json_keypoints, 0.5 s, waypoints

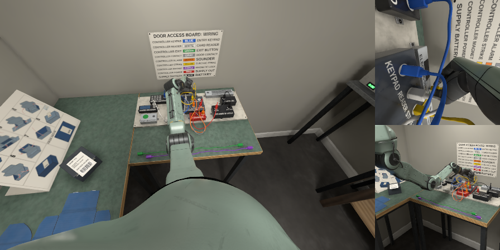R 880 169 921, 41 -65 -64, 86 52 2, 0, tips 16 44 147, 24 70 149, 8 54 76, -13 52 68. Base. Head 14 53. Camera 101 19 1568, 58 14 -80, 23 -97 0
{"arm": {"points": [830.8, 247.2, 998.0, 871.2, 164.2, 920.6, 888.3, 174.6, 921.1], "thumb": [16.0, 44.2, 147.3], "index": [24.3, 69.5, 149.3], "middle": [8.3, 53.9, 76.1], "ring": [-13.4, 52.3, 67.5]}, "base": [0.0, 0.0, 0.000], "head": [0.236, 0.926]}

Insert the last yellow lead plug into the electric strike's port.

{"arm": {"points": [830.0, 240.3, 985.0, 869.6, 156.8, 907.9, 886.7, 167.1, 908.1], "thumb": [29.1, 68.9, 137.4], "index": [26.7, 44.5, 138.2], "middle": [8.3, 53.9, 76.2], "ring": [-13.4, 52.3, 67.6]}, "head": [0.234, 0.926]}
